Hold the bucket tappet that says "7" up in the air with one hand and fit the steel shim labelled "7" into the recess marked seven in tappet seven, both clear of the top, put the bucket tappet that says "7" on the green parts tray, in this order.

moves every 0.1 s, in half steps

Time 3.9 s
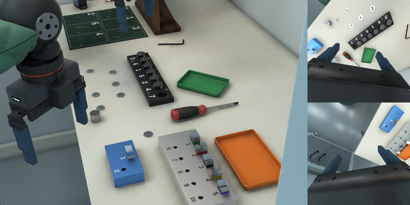C535 R452616385500600500557500582110e360581301 L481623519500600500557500583110e405574620

R497498500500500500495 L497496500500500500496
R501504512500496500500 L493502497500496503500
R509516530500490500486 L489510491500490510490
R519528550500484500500 L481518484500484517500
R528538566500480500491 L478526479499478523494
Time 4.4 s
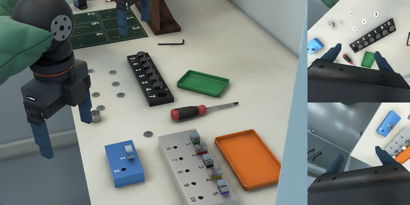C535 R455620393500600500549500587087e365582304 L479627516490600499548505587094e407572618

R530546577500476500500e572520545 L472528475500476527500
R530546579500474500490e572520549 L471528474500474527494
R527544579500474500500e571524550 L470526475499474526500
R526544577501476502491e572530552 L470526475499476526493
R529544578501476502500e570530556 L472526475500476527500
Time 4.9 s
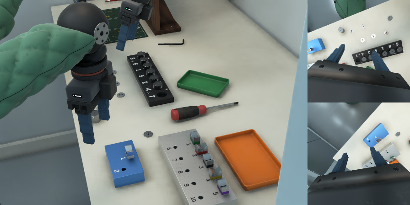C535 R464634415498600500527501596068e383587316 L472635509466594494523515596081e414570614

R532546578502474499491e569532559 L473528473500474527494
R530546577502474499500e565534559 L474528474499474526500
R529544578500476500491 L473526473499474526494
R530544579500476500500 L473526473500474527500
R530544579500474500495 L473526473500474527493
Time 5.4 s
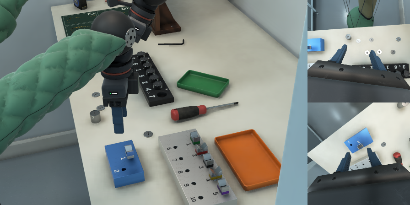C535 R473647437497600499503501600045e400595333 L465644502446582483495517598062e420571611

R530546579502474499500 L475526471500474527500
R530548577502476499500 L476524473499474526494
R529548575500476500500e551534574 L476526473499474526500e536568516
R527550575500476500500e548534577 L476526473499474526500e539594526
R524542564500480500500 L477530472499476526500e535572514
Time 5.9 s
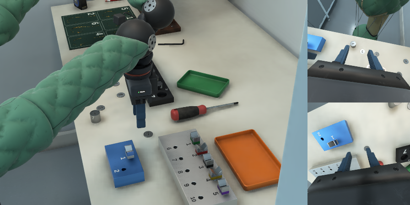C535 R482661458496600499480501598045e413603351 L460652495433567468467513594056e426582614

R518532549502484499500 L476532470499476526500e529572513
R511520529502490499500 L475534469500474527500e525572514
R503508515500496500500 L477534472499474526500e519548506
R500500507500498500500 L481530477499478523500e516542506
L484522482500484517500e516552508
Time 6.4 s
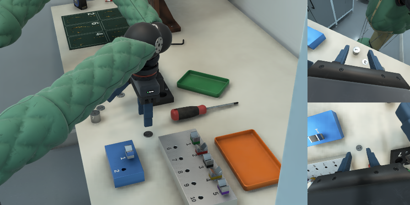C535 R485666464496600499473500596045e417607359 L454662487428550452445502584056e430595616

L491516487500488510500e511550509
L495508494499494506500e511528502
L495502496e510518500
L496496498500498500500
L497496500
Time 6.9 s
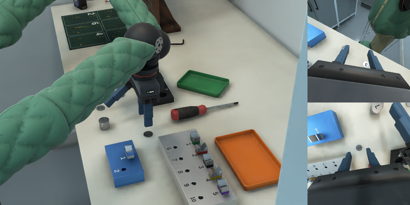C535 R485666464496600499473500596045e417607359 L453664486428547448442500581056e431599618

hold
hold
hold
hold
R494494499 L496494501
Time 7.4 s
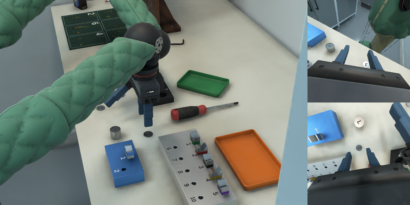C535 R485666464496600499473500596045e417607359 L454664486428547448442500581056e431599618

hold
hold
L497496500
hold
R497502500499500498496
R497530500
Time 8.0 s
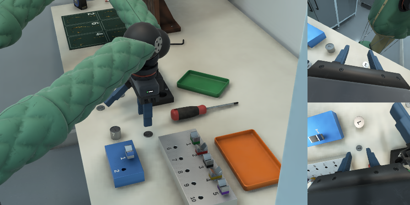C535 R485666464497600499473500596045e417607359 L453663486428547448442500581056e430599618

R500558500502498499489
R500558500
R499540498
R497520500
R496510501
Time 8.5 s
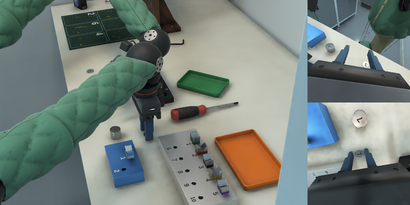C535 R485678464497600499473500596034e418614358 L453663486428547448442500581056e430599618

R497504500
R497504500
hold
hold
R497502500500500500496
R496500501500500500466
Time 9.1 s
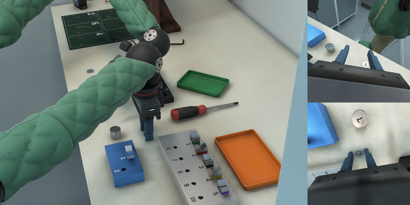C535 R485678464497600499473500596034e418614358 L453663486428547448442500581056e430599618

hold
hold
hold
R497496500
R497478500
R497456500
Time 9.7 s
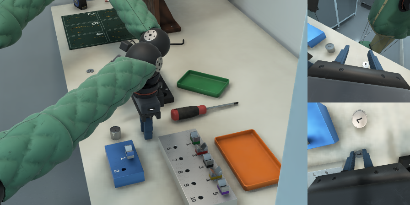C535 R485677464497600499473500596024e418613358 L453663486428547448442500581056e430599618

R490434497
R481424494500498500500 L498498497
R463428490500486500500 L509500481500494500500
R445442485500472500500 L520504463500488500500
R432448480502464499500 L532508445500482500500
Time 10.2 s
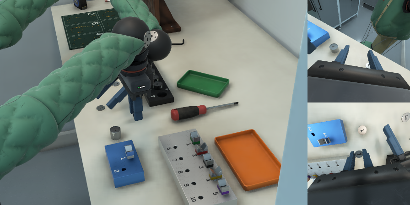C535 R478660462498600499462500593024e415605353 L456664482431547445438500579056e433603617

R425454478502462499500e476482460 L541510434500476500500
R423454479500464497500 L540514432500474500500
R426456479500466497500 L531518441500478500493
R437464484500472500500 L513528456500486500500
R455474488501480502500 L495536469500494500490
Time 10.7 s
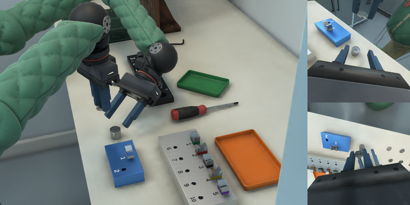C535 R459649457501600500435501576024e407599342 L465669466442547434425499566052e442623615

R475484493500488500500 L489532481
L489524488
L494516495
L496510498
L497504500
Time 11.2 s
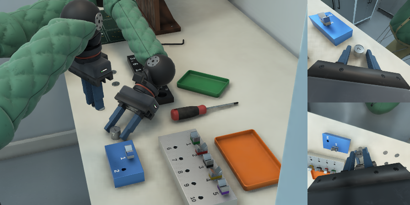C535 R456647456501600500431501572024e406599340 L463676463442547433424499565046e445630614

L496502501
L496502501502500499500
hold
hold
L499500498502500499492
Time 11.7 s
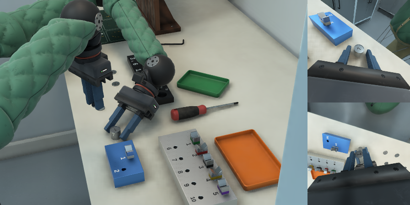C535 R456647456501600500431501572024e406599340 L463676463443547433424500565046e445630614

L499500498502500499460
L499500498500500500460
R496496498 L499500498500500500467
hold
L497496500
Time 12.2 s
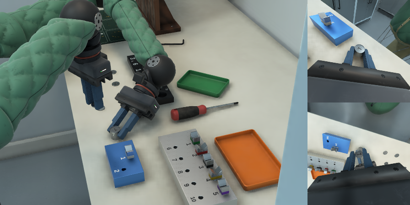C535 R456647456501600500431501572024e406599340 L464676463442546433424500565027e445631614

R501498502 L497478500
R504498505 L497454500502502499500
R503498508501500502500 L497428502
R503498508 L498414504500506500500
R505498506 L501422504498512501500
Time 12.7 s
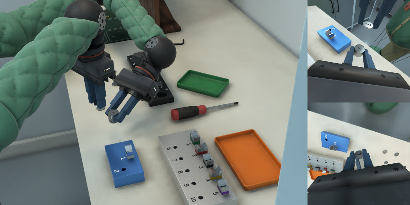C535 R457647457500600500431500572024e407600342 L464661463441548435426500567027e444629614

R504500505 L503442508498514501500
R502500503 L502462506498512501500
L498478504
L496488501500502500500
hold
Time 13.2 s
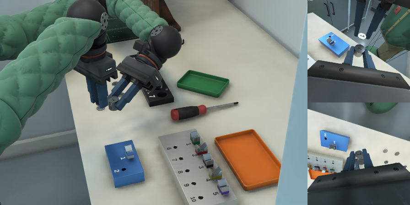C535 R458647458500600500431500572024e408600343 L465654464436547439431500572027e447637612

hold
R498498501 L498498501
hold
hold
L497496500
hold
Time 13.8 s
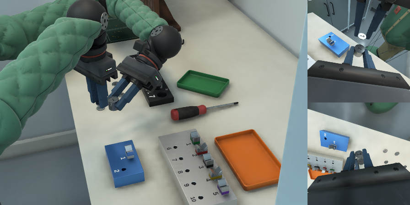C535 R458648458500600500431500572024e408600343 L465654464436547439431500572027e447637612

R501496502502500499500
R516498516510500490500
R531500529516502481500
R528500529516502481500
R521498522512500486500
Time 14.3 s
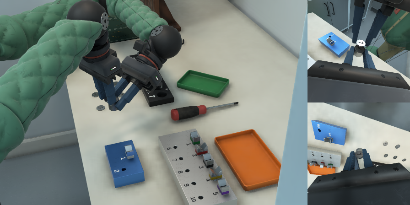C535 R464648463510599509432500573024e409603343 L465654464436547439431500572027e447637612

R511498512509500491500
R504498505504500495500
R500502503
R497506500
R495504496
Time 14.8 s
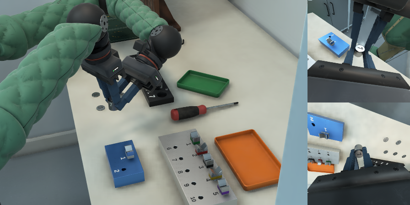C535 R466649465514598513431500573024e409605342 L465654464436547439431500572027e447637612

R494500495
R492500496
R492500496
R495498496493500507500
R495498496488500514510
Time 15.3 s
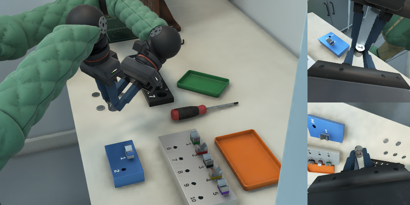C535 R465649464512599511431500573024e409605342 L464654464436547439431500572027e447637612

R496498498490500510500
hold
R496498498
R496496498
R497488500
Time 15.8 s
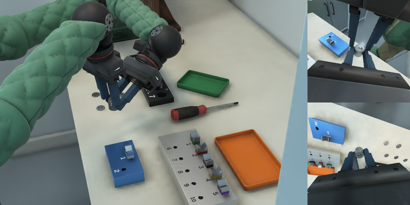C535 R464650464507599507431500573034e410603345 L465654464436547439431500572027e447637612

R497480500498500501507
R492478496493500507500e506484518
R490482493489500513500e509482526
R491488494490500510500
R495494496
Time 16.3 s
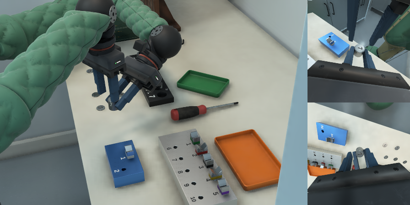C535 R463646463501600501431500573041e410599348 L465654464436547439431500572027e447637612

R496496498498500501500
R496496498
hold
hold
R482480486500508500500 L513498515500494500500
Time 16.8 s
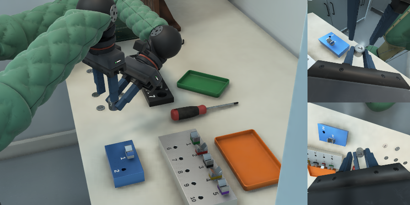C535 R463645463500600500431500573041e410598348 L465654464436547439431500572027e447637612

R466464470500518500500 L532502531500486500500
R456454463500522500500 L544502544502478499500e456382522
R454452459500522500500 L555504556502472499500e450396519
R455450458500524500500 L567504563499470498500e448414517
R456450460500524500500 L570506566499470498500e454442516
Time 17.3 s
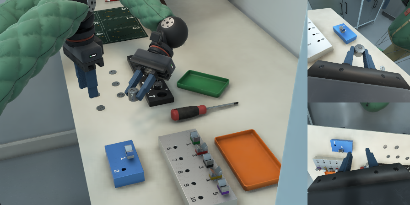C535 R454636454500600500445500584041e402591338 L477655475448547428419500558027e433606618

R462460468500520500500 L568508564500470500500e464480516
R472470475500514500500 L567508563500470500500e468506521
R482482486 L570508566502468499500e469520522
R494494495500502503500 L567506563502470499500e474518519
R497498500 L568506564500470500500e477520516
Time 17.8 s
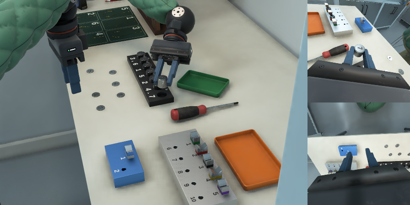C535 R447628447500600500457500590041e396587332 L498658496473547416405500530027e421603624

R497498500500500500500 L568506564500470500500e481518514
L567504565502470499500e482516513
L567506565502468499500e485516511
L562512559500470500500e491518509
L553520550500474500500e497520507
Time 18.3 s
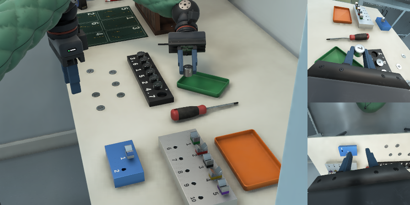C535 R447628447500600500457500590041e396587332 L518661513498547412400500502027e414606628

L532534531500484497500e506534505
L516548516e515554504
L504546505500498500500e518554502
L498534501e513538501
L496522498e512528499
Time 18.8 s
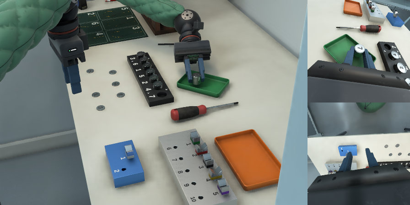C535 R447628447500600500457500590041e396587332 L523673518505546412400500494027e414615630

L496514498e513526498
L497506500
hold
hold
L497498500500500500510
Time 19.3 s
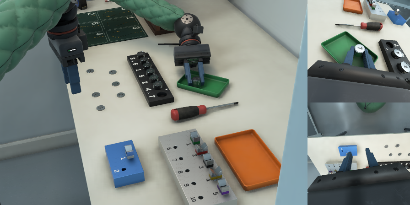C535 R447628447500600500457500590041e396587332 L523675518505546412400500494027e414618630

L497498500500500500509
hold
hold
L497492500
L497482500
L497466500
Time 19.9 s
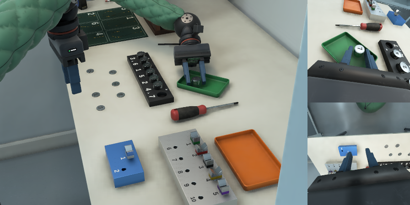C535 R447628447500600500457500590041e396587332 L523674518505546412400500494036e414618630

L497450500
L497436500500500500504
L497424500
L497426500
L497442500
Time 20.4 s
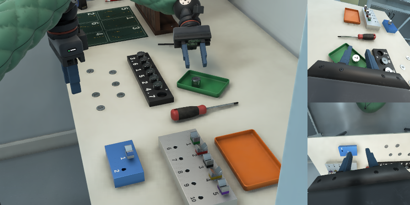C535 R447628447500600500457500590041e396587332 L523658518505547412400500494040e411615631

L497462500
L499480498
L497492500500500500503
L497496500
hold
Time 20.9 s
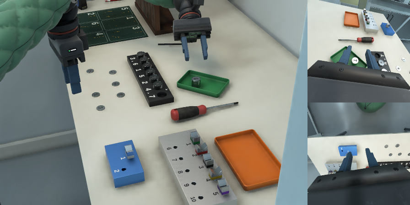C535 R447628447500600500457500590041e396587332 L523653518505547412400500494043e411614631

hold
hold
hold
hold
hold
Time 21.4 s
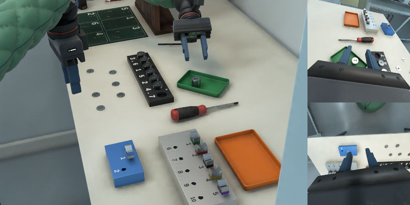C535 R447628447500600500457500590041e396587332 L523653518505547412400500494043e411614631

hold
hold
hold
hold
hold
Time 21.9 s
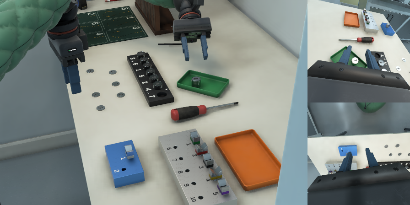C535 R447628447500600500457500590041e396587332 L523653518505547412400500494043e411614631

done
